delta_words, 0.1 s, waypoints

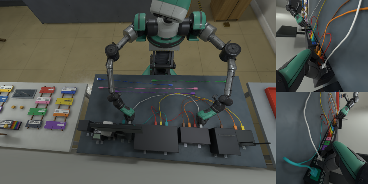R -135 889 179, -8 75 -65, 100 4 -7, 3, tips 17 34 124, 16 58 125, 7 45 63, -10 43 56, -22 41 51. L 357 888 147, -1 75 -66, 100 -4 -6, 2, tips 16 -35 124, 16 -59 126, 7 -45 63, -10 -43 56, -22 -42 51. Base. Camera 939, -8 91 41, 100 8 0

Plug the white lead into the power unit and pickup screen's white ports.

R left 4 down 5 near 8 tipnear 3 tipleft 1 close 3t502531486i506469484m500500500r500500500l501499501 L right 2 down 6 near 8 tipnear 3 ccw 1 close 2t502469485i506533484m500500501r500500500l500501500 B500501500
